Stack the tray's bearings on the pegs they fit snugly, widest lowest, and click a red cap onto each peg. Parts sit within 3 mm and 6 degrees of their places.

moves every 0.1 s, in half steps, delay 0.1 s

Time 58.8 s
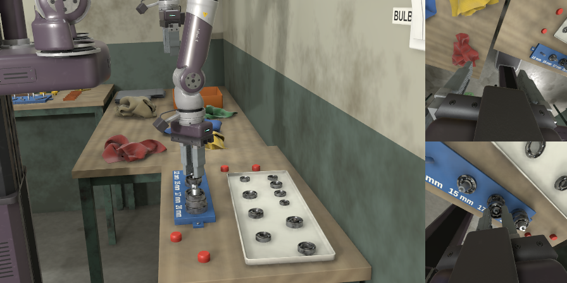C517 R484602521500600500578500437024e491475524 L466540626500600500526500404094e427427607

R499538498
R499546498
R499540498
R499528498
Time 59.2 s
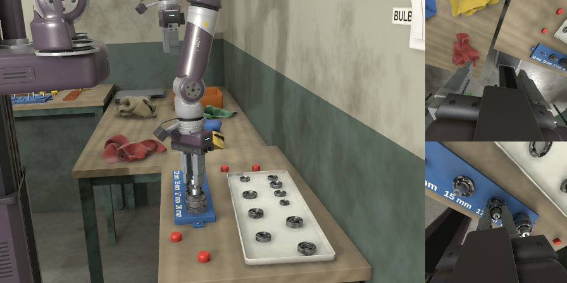C517 R484608521500600500578500437024e492481524 L465540626500600500526500404094e427427607

R499500498
hold
R499500498
hold
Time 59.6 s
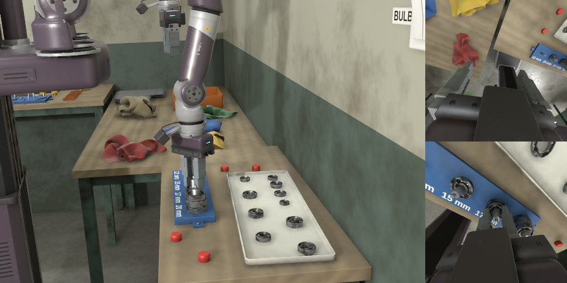C517 R484609521500600500578500437024e492482524 L466540626500600500526500404094e427427607

hold
R499494498500500500521
R506462500
R517432501
R545446503
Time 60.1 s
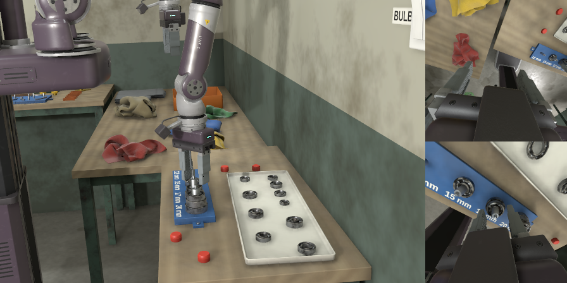C517 R485603521500600500578500437045e491479524 L466540626500600500526500404094e427427607

R572474507
R584504509
R584526509
R580538508
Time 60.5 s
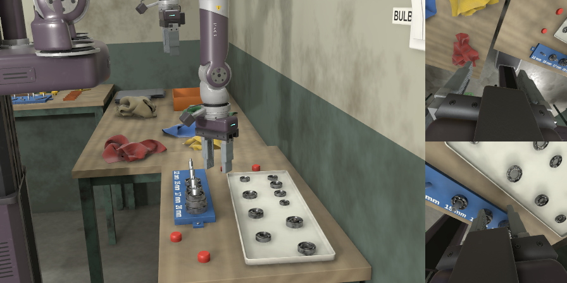C517 R501600523500600500578500437045e492473521 L466540626500600500526500404094e427427607

R573544506
R558544506
R541540505
R523524502
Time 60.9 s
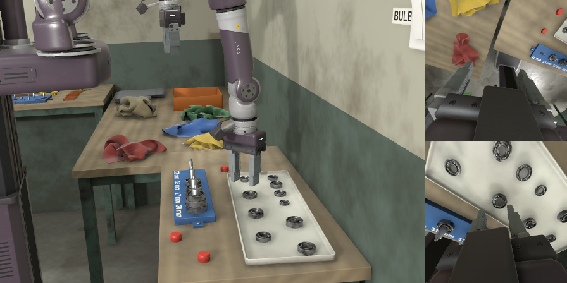C517 R516610525499600500578501437045e497484520 L466540626500600500526500404094e426427607

hold
hold
hold
R497514500
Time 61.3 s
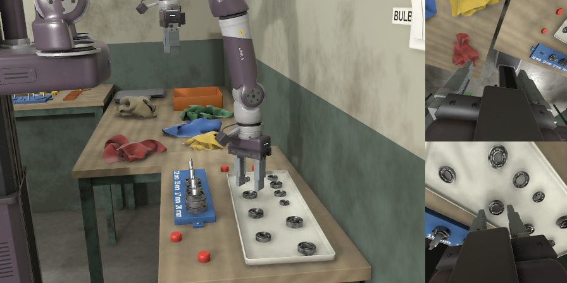C517 R518612525500600500578500437045e497488520 L466540626500600500526500404094e426427607

R499528498
R499526498
R499516498
R498508501
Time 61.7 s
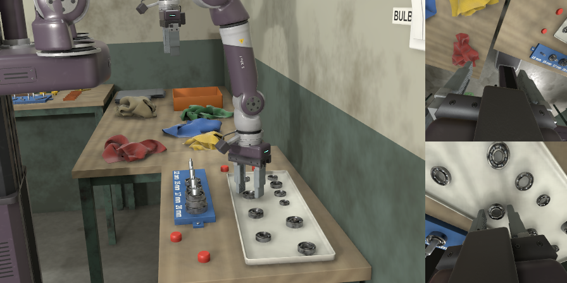C517 R518617525500600500578500437045e498493520 L466540626500600500526500404094e426427607

R497502500
hold
hold
R499498498500500500479
hold
